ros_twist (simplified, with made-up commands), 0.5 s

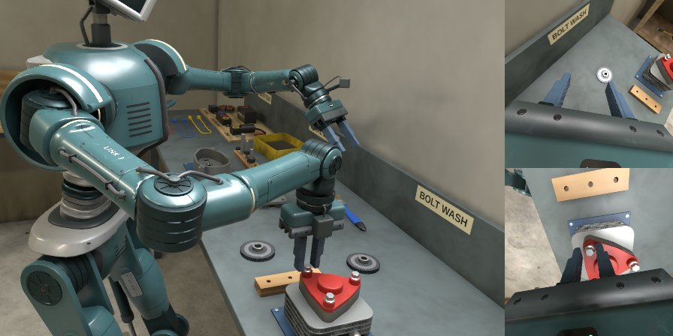R 490 -147 129, -1 1 -100, 83 56 -1, 24. L 556 216 249, 61 -36 -71, -51 -86 -1, 60. Base. Camera 494 -891 606, -14 92 -37, 98 17 5

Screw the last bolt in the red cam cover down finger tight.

right_twist: {linear: {x: 0.001, y: 0.000, z: 0.001}, angular: {x: 0.02, y: 0.00, z: 2.14}}
right_gripper: {position: 0.024}
left_twist: {linear: {x: 0.000, y: 0.000, z: 0.000}, angular: {x: 0.00, y: 0.00, z: 0.00}}
left_gripper: {position: 0.060}
cmd_vel: {linear: {x: 0.000, y: 0.000}, angular: {z: 0.000}}
